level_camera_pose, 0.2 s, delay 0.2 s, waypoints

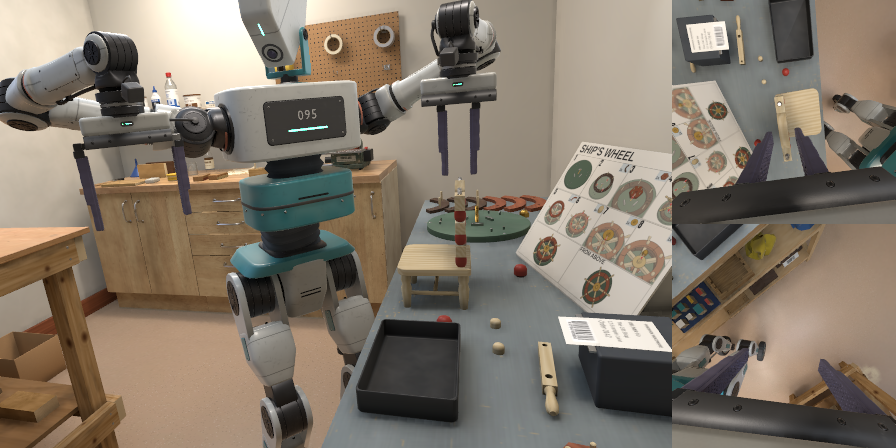R -341 145 728, 0 100 0, -87 0 -49, 128. L 223 130 832, 0 100 0, -96 0 26, 40. Base. Camera 392, -2 25 97, 100 9 0
R415536432500600500413500451128 L556533458500600500404500526040 B500500500

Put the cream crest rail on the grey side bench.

L556533458500600500403500526040
